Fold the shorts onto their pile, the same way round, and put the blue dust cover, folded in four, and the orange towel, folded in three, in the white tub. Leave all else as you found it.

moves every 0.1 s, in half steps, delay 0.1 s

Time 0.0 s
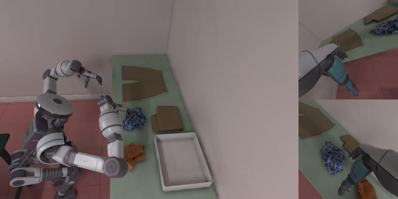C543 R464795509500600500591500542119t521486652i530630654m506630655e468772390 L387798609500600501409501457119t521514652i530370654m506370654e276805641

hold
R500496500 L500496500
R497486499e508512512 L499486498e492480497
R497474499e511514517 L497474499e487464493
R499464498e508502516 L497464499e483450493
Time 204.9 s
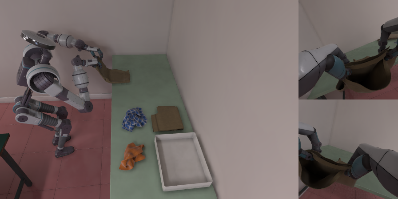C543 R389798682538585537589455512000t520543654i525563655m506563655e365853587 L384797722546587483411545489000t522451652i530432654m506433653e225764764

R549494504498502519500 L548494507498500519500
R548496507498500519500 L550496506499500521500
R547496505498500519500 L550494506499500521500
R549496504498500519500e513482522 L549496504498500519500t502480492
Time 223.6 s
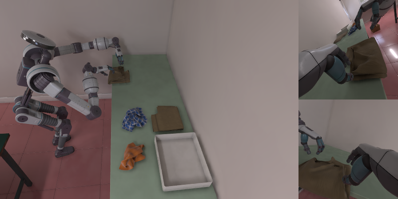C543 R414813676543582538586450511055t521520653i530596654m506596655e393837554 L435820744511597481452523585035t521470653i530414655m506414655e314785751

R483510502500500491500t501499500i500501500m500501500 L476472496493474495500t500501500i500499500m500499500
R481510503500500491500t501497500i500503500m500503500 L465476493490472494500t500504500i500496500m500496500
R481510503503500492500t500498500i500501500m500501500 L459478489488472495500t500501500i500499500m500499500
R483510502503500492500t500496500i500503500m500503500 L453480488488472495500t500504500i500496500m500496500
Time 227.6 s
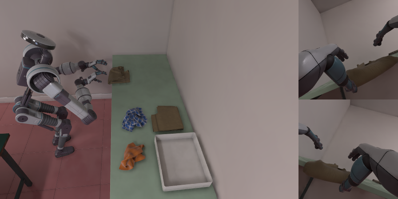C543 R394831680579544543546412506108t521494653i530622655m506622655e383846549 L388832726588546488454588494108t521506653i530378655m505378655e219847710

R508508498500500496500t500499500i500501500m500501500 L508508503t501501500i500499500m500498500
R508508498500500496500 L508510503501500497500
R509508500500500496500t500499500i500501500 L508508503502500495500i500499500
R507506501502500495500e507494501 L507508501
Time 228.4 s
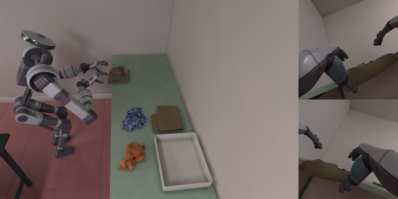C543 R398835680582539543540409505111t521492653i530624655m506623655e384844547 L392835726591540488459591495111t522507653i530376655m505376655e227857697

R509506500500500496500 L508508503500500496500t500501500
R509508500 L508508503
R509508500501500497500 L509508500500500496500
R509506500502500495500 L509508500500500496500
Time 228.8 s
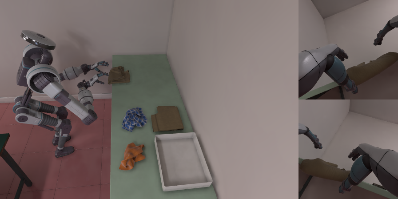C543 R399836680583536543538408505113t521491653i530625655m506625655e384844547 L394836727592537488462592495113t521509653i530375655m505376655e232861692

R507506501502500495500t500499500i500501500 L508508503500500496500i500499500m500499500
R509508500500502496500 L508508503503500496500
R510506502500502496500 L510508502501498497500
R508506503 L510508502500498496500
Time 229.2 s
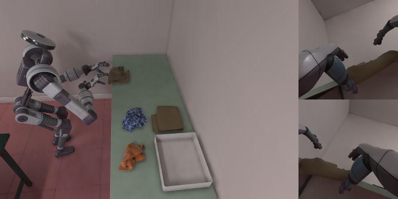C543 R401837680584533543534406504114t521490653i530626654m506625655e384844547 L395838727593534489465594496114t521509653i530374655m505375655e236863687

R507506501501500497500 L507508501500500496500
R509506500500500496500 L507508501501500497500
R509506500500500496500 L509508500501500497500
R510506502500500496500e509494500 L510508502500500496500
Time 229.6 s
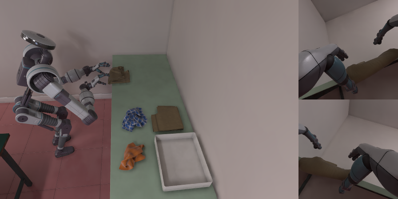C543 R403838680585530543532405504114t521490653i530626655m506625655e385844547 L397840727594532489468594496114t521509653i530374655m505375655e240865683

R510506502500498496500 L510508502500500496500
R510506502501500497500 L510508502500500496500
R507506501501500497500 L509506500
R507506501500500496500 L507506501501500497500
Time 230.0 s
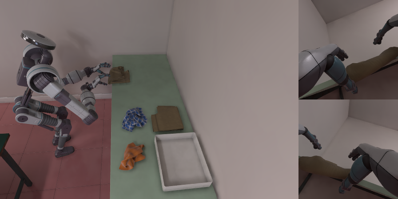C543 R405839681586528543529404503114t521490653i530626655m506625655e386843547 L400841727595529489471596496114t521509653i530374655m505375655e245867679

R509506500500500496500 L507508501500500496500
R510506502501500497500 L509508500500500496500
R510504502501500497500 L512506501501500497500
R510502502501500497500 L513504503501500497500
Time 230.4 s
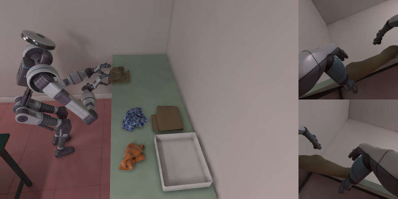C543 R407841681587525543526404503114t521490653i530626655m506625655e386843546 L401843727596526489474596496114t521509653i530374655m505375655e249868676

R510502502501500497500 L511502504
R512502501501500497500 L510502502501500497500
R512500501501500497500 L510502502e512500501
R512500501 L512502501e509498504
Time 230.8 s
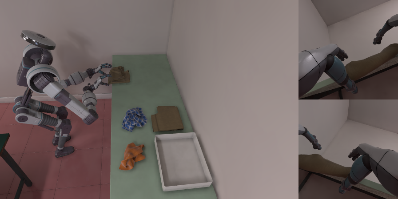C543 R410841681587523543524403503114t521490653i530626655m506625655e387842547 L404843728596524489476597497114t521509653i530374655m505375655e253869675

R510500502 L512500501e509498504
R510500502 L512500501e510500502
R513500503 L512500501e511500504
R513500503 L510500502e511500504
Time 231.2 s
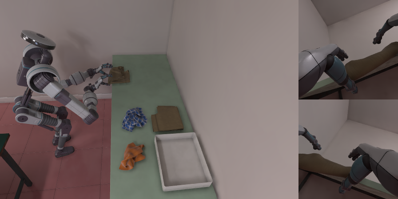C543 R412841682587523543524403502114t521490653i530626655m506625655e387841547 L406843728596524489476597497114t521509653i530374655m505375655e255869676

R512500501 L511500504e510500502
R512500501 L512500501e511500504
R512500501 L512500501e509500504
R510500502 L512500501e509500504
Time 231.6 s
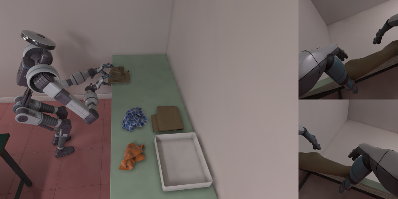C543 R415841682587523543524403502114t521490653i530626655m506625655e388841547 L409843728596524489475597497114t522509653i530374655m505375655e257869676

R510500502 L512498501e511498504
R512498501 L512498501e510498502
R512498501 L510500502e510500502
R512500501 L510502502e510500502
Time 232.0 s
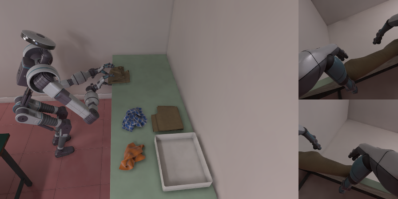C543 R417841682587523543524403502114t521490653i530626655m506625655e389840547 L411843729596524489476597497114t521509653i530374655m505375655e259868677

R512500501 L513500503e511500504
R513500503 L513498503e511498504
R511500504 L512498501e511498504
R510498502 L510498502e510498502
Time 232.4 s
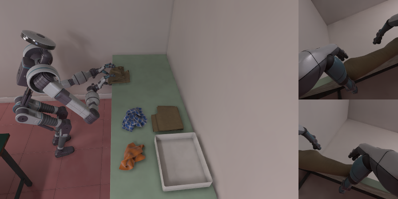C543 R420841683587523543524403502114t521490653i530626655m506625655e390839547 L414843729596524489476597497114t521509653i530374655m505375655e262868678

R510500502 L510500502e508500503
R512500501 L512500501e509500504
R512500501 L513500503e511500504
R510498502t500501500i500499500 L510498502t500499500i500501500e508498503
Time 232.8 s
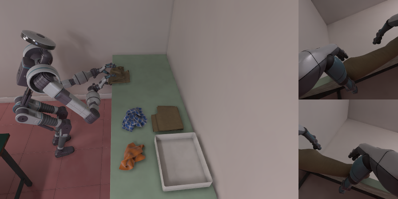C543 R422841683587523543524403502114t521490653i530626655m506625655e391839547 L416843729596524489476597497114t522509653i530374655m505375655e264868678

R507498501t500505501i500496501m500499500 L507496501t500495501i500503501m500502500e505498502
R502498499t500502500i500497500m500498500 L502494499t500497500i500502500m500503500e501500502
R497498499t500503501m500499500 L497492499t500498500m500501500e495500503
R495498498t500508502i500495501m500497500 L495490498t500492501i500505500m500502500e493500504
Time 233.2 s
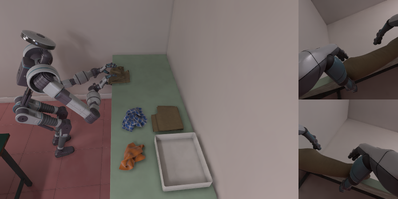C543 R423840683587523543524403502109t521494654i530622655m506624655e391838547 L417842730596524489475597497108t522505654i530377655m505377655e265868679

R493498499t500502500i500499500 L493490499t500499500i500501500m500503500e493500504
R493498499t500500499i500497500m500496500 L493492499t500498500i500503500m500505500e492500502
R493496499t500498498m500496500 L493490499i500503499m500504500e492498502
R493498499t500501499i500498500m500496500 L493490499t500498499m500503500e490500503
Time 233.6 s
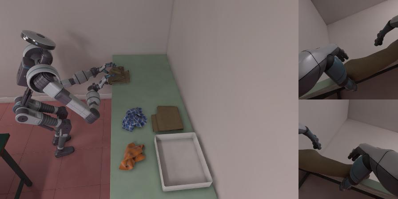C543 R422840683587523543524403502102t521497654i530619655m506620655e391838547 L416840729596524489475597497101t522503654i530381655m506381655e263868680

R491498500t500503500i500497500m500496500 L490492498t500497500i500503500m500504500e490500503
R490498498t500502501i500501500m500500499 L490496498t499500500m500501500e489500501
R490496498t500508501i500497500m500498500 L490494498t500494501i500506501m500503500e491500500
R490498498t500502500i500499500m500498500 L490496498t500498500i500502500e490500498
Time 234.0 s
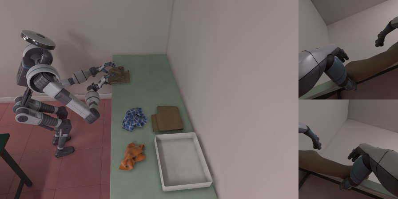C543 R420839682587523543524403502098t522499654i530617655m506617654e391839547 L414838729596524489475597497096t521501654i530385655m506384655e261868680

R488498499t500501499i500497499m500496500 L488496499t500497500i500502500m500503500e490500498
R488498499t500500499i500497499m500496500 L488496499t500498499i500501499m500503500e489500501
R488496499t500502500i500496500m500496500 L490494498i500502500m500504500e489500501
R490496498t500501500i500498500m500499500 L490494498t500499500i500499500m500501500e491500500
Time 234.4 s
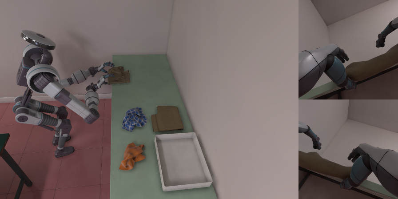C543 R417839682587523543524403503090t522502653i530613654m506612654e390839546 L411837729596524489475597497088t522497653i530389655m506388655e259868680

R490496498i500498500m500499500 L490496498t500493501i500505501m500503500e491500500
R492496497t500503500i500496500m500497500 L490496498t500497500i500502500e491500500
R493494499t500504500i500495500m500495500 L493494499t500496500i500503500m500505500e491500500
R493496499t500504500m500495500 L493494499t500497500i500502500e494500501
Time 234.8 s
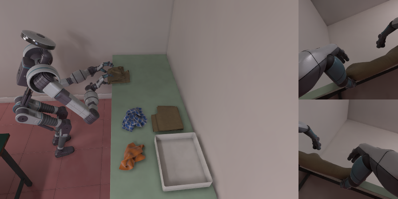C543 R415838682587523543524403502084t522504653i530609654m506609654e390839546 L409836729596524489475597497081t522493654i530391655m506391655e257868680

R494496501t500504500i500495500m500495500 L494494501t500496500i500503500m500505500e494500501
R494494501t500504500 L494494501e494500501
R496494500t500504500i500496500m500496500 L496494500t500497500i500503500m500504500e495498503
R497494499t500504500 L497494499t500496500i500503500e495498503
